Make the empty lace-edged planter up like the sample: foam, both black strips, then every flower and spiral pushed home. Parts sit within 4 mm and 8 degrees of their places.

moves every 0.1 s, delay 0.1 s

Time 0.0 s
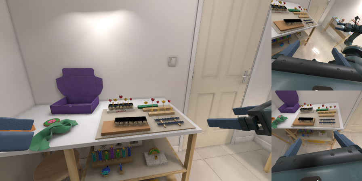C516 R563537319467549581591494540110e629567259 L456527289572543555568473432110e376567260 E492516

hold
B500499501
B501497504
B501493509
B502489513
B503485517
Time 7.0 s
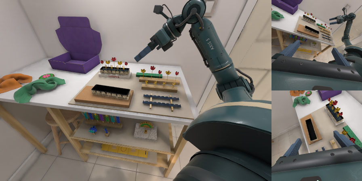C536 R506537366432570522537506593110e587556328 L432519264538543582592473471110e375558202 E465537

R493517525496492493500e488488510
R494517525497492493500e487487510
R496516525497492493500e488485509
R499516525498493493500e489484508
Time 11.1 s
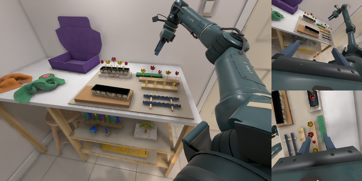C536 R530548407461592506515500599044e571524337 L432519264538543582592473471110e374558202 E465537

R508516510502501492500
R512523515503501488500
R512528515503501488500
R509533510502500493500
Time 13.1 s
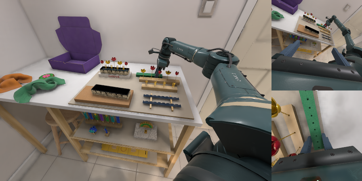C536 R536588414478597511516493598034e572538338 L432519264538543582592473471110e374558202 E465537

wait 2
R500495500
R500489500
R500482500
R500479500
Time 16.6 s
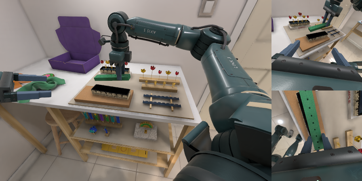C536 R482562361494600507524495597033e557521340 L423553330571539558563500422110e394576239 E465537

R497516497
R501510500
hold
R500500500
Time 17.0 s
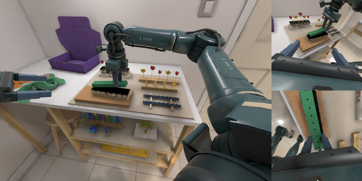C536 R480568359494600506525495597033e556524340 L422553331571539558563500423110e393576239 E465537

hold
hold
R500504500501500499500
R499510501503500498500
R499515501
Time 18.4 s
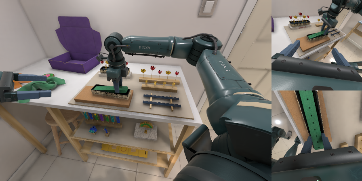C536 R480576359496600509525492597036e555527341 L422553331571539558563500423110e393576239 E465537

hold
R500498500
R501491500
R504485499
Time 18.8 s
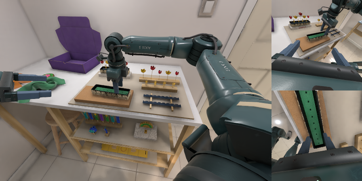C536 R480576359496600509525492597044e555526341 L422553331571539558563500423110e393576239 E465537

R519487495499499499500
R535493491
R548500489498499499500 L501500500
R553504488498499499500
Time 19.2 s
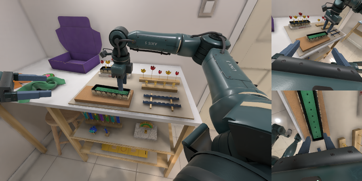C536 R487571357497600508524493597044e563526339 L422553331571539558563500423110e393576239 E465537

R555506487498498499500e551509480
R555506487498498499500
R555506487497499499500
R555506487497499498500
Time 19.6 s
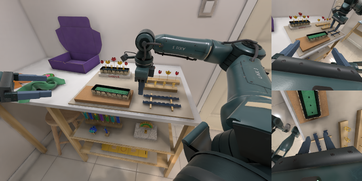C536 R510574352497600506521495598044e584530331 L422553330571539558563500423110e393576239 E465537

R555507487498499498500
R554506487498498498500
R550506488
R543505490498499499500
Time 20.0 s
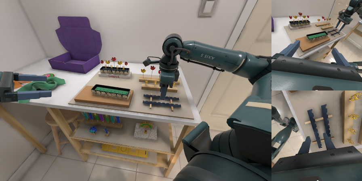C536 R531576346499600503520498598044e602538317 L422553330571539558563500423110e393576239 E465537

R532504493498499499500
R520502495
R509501498
hold
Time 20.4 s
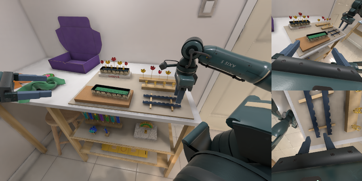C536 R547578342499600500518500598044e610542305 L422553330571539558563500423110e393576239 E465537

hold
R500500500
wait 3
R500500500500500500488
hold
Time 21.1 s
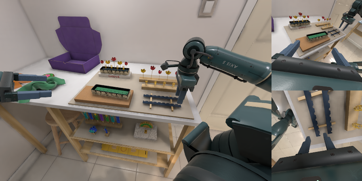C536 R549579342500600500518500598044e611543305 L422553330571539558563500423110e393576239 E465537

hold
hold
R501503500
R502510501
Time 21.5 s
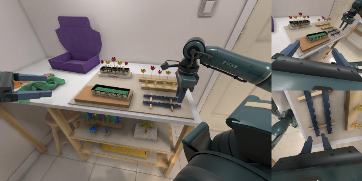C536 R549579342500600500518500598032e611543305 L422553330571539558563500423110e393576239 E465537

R503517501500499500500
R502522501
R501522500
R500517500
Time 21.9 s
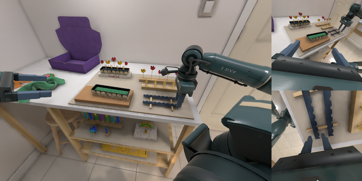C536 R549585343500600500517500599032e612543303 L422553330571539558563500423110e393576239 E465537

R500509500
hold
hold
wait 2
R500500500500500500486
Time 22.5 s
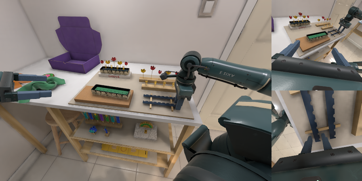C536 R549590342500600500517500599032e612543302 L422553330571539558563500423110e393576239 E465537

hold
hold
hold
R500500500500500500497
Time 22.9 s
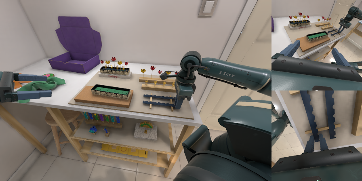C536 R549590342500600500517500599019e612543302 L422553330571539558563500423110e393576239 E465537

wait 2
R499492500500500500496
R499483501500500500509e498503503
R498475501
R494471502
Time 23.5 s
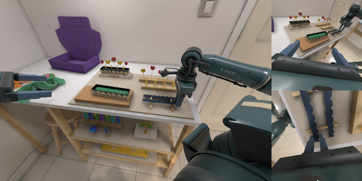C536 R549585343500600500517500599018e612543303 L422553330571539558563500423110e393576239 E465537

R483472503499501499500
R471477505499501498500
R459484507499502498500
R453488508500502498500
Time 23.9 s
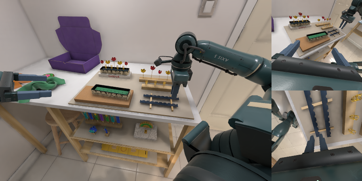C536 R540574344502600499518500598017e606540311 L422553331571539559563500423110e393576239 E465537

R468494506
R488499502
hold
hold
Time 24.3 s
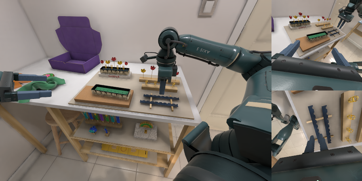C536 R529572346503600499520500598017e596535322 L422553330571539558563500423110e393576239 E465537

R500500500
R500497500500500500515
R502490500
R505489499
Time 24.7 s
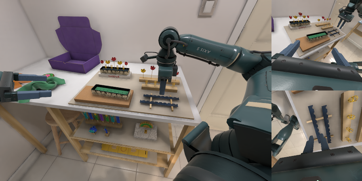C536 R530571346503600499520500598027e596535322 L422553330571539558563500423110e393576239 E465537

R514508497500499501500
R519525495501499502500
R518526496501500502500
R511517497500500502500
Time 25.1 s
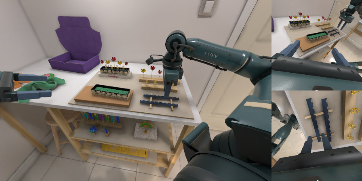C536 R535575345501600500519500598032e601537318 L422553330571539558563500423110e393576239 E465537

hold
R501502500
hold
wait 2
R502507501500499500500
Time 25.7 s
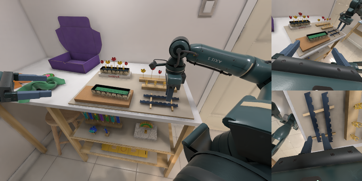C536 R537578344500600500519500598032e604539314 L422553330571539558563500423110e393576239 E465537

R504515501
R503521500500499499500
R501523500
R500520500
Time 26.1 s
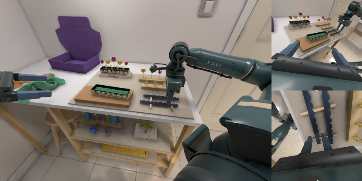C536 R538584345500600500518500598032e605540313 L422553330571539558563500423110e393576239 E465537

R501514500
R500506500
hold
hold
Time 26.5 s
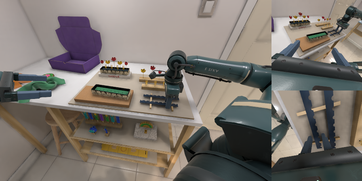C536 R538590345501600500518500598032e605540313 L422553330571539558563500423110e393576239 E465537

R500500500
R500500500500500501485
hold
R500500500500500500500
hold
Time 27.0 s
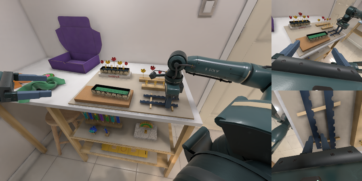C536 R538590345500600500518500598026e606540312 L422553330571539558563500423110e393576239 E465537

hold
hold
R500491500
R500481500
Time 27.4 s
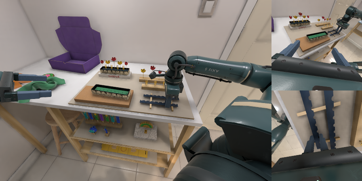C536 R538590345500600500518500598018e606540312 L422553330571539558563500423110e393576239 E465537

R496472501
R491469502
R478471505500501499500
R465477507499501497500
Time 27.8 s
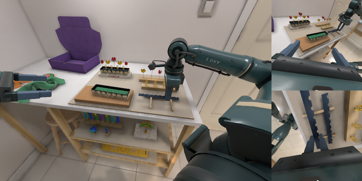C536 R536578345500600500518500598018e604539315 L422553331571539559563500423110e393576239 E465537

R453484509499502496500e458480537
R447488510499502497500
R443489511500502497500
R443490511500502497500
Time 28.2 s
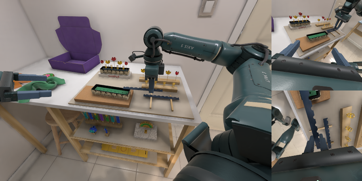C536 R515570349505600499521500598018e587531330 L423553331571539559564500423110e393576239 E465537

R444490511500502497500
R444489510499502497500
R446490510499502498500
R451493509500502498500
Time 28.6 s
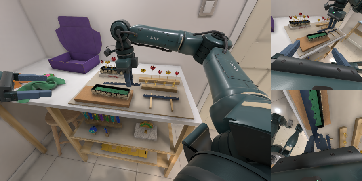C536 R491566354510599497524501597018e561525340 L423553330571539559564500423110e393576239 E465537

R464503507
R478513505500501499500e477501501
R490518503e490503501
R497517501
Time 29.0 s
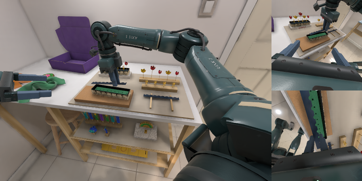C536 R478568357513599496526500597018e544523341 L422553330571539558563500423110e393576239 E465537

R500511500
hold
hold
hold
hold
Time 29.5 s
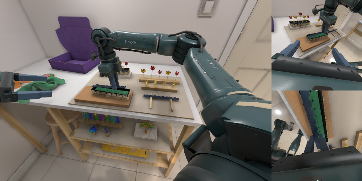C536 R477572357512599496526500597018e543525342 L422553330571539558563500423110e393576239 E465537

R502503501
R504506502500499500500
R504508502
R503507502
R501507501
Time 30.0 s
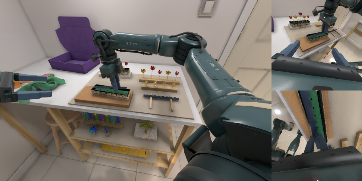C536 R478574357512599497525500597018e544526342 L422553330571539558563500423110e393576239 E465537

R500508500
R499507499
R499505499501500501500
R499503500
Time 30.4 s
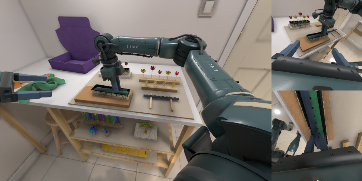C536 R479577357512599496525500597018e544527342 L422553330571539558563500423110e393576239 E465537

R500501500500500500500
hold
hold
R500500500500500500514
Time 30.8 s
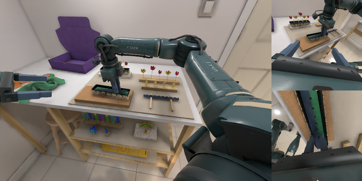C536 R478578357512599497525500597018e545528342 L422553330571539558563500423110e393576239 E465537

hold
hold
hold
R500495500
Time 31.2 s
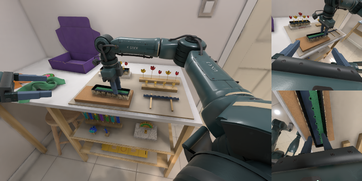C536 R478578357512599497525500597032e545528342 L422553330571539558563500423110e393576239 E465537

R501486501
R512484500500500501500
R530491499500499502500
R546499499500498502500
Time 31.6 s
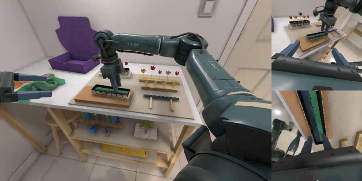C536 R479574358512599497525500597032e547526342 L423553330571539558563500423110e394576239 E465537

R554503499501498502500
R557506499501498502500
R558507499500498503500
R557507499
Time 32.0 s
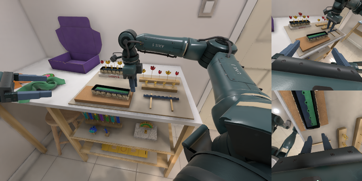C536 R499574357508600499522499597032e569529338 L422553330571539558563500423110e393576239 E465537

R556507499500499502500
R557507499501498502500
R558507498501498502500
R554506499500498502500
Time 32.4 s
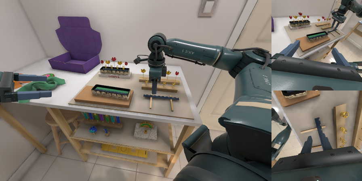C536 R526578356504600500520500598032e592535326 L422553330571539558563500423110e393576239 E465537

R550505499500499502500
R540505499500499502500
R528504499
R515502500
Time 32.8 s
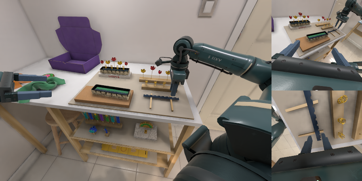C536 R547580355500600500517500598032e606540311 L422553330571539558563500423110e393576239 E465537

R506500501
hold
R500500500
hold
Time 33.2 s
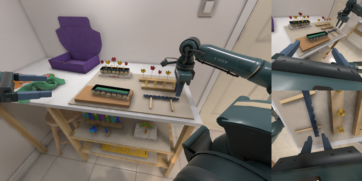C536 R551581355500600500517500599032e608541309 L422553330571539558563500423110e393576239 E465537

hold
hold
R499506499
R498512499
R499517499
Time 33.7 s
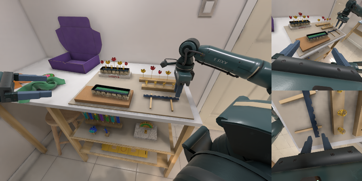C536 R551582355500600500517500598032e608541309 L422553330571539558563500423110e393576239 E465537

R500519500
R500516500
R500511500
hold
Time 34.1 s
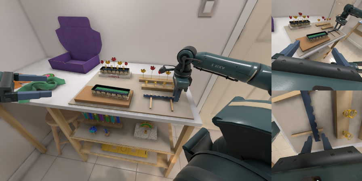C536 R551589355500600500517500598032e609541308 L422553330571539558563500423110e393576239 E465537

R500501500
hold
R500500500
R500500500500499500485
hold
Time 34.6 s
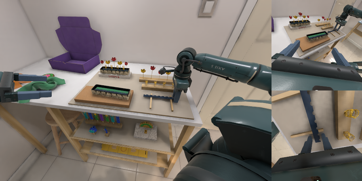C536 R551590355500600500517500599032e609541308 L422553330571539558563500423110e393576239 E465537

R500500500500500500500
hold
hold
hold
R499491500
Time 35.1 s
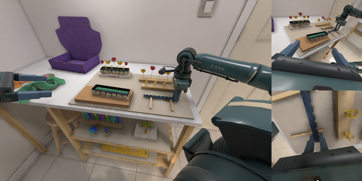C536 R551590355500600500517500599018e609541308 L422553330571539558563500423110e393576239 E465537

R497483500500502500500
R489482498500510500500
R479485496500520500500
R468489495499530499500
